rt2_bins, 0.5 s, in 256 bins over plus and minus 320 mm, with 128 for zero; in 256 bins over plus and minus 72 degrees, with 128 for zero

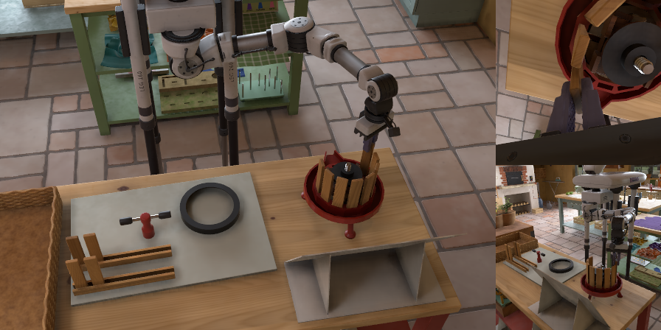R 594 498 220, 0 0 -100, 50 -87 0, 9. Base. Camera 1698 -50 1439, -66 11 -74, 16 99 0

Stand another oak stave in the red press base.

0 128 128 123 128 128 128 255 128 128 128
